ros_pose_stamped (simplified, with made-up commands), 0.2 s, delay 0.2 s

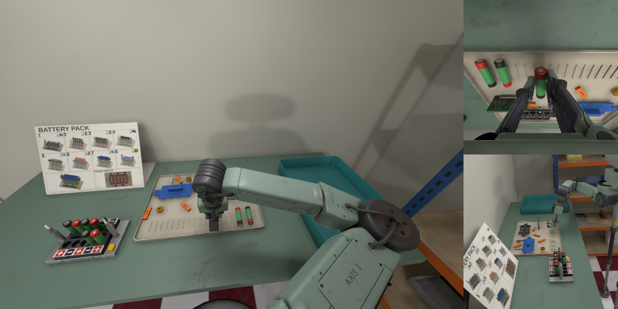R 576 6 68, 26 0 -97, 2 100 0, 20. Base. Camera 243 -11 561, 81 -10 -58, -12 -99 0
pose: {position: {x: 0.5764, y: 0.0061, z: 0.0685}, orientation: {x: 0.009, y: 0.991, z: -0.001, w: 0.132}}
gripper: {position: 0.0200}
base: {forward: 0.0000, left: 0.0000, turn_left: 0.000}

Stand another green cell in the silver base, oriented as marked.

pose: {position: {x: 0.5518, y: 0.0759, z: 0.0945}, orientation: {x: 0.009, y: 0.998, z: 0.001, w: -0.070}}
gripper: {position: 0.0000}
